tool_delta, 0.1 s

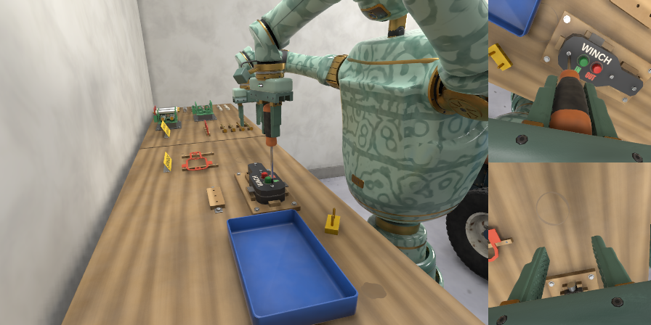R 12 226 1006, 0 100 0, 98 0 21, 50. L 56 170 657, 0 100 0, -48 0 88, 29. Base. Camera 375, -2 35 93, 100 5 0

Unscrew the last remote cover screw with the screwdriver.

R500500500 L500500498500500548471 B500500500
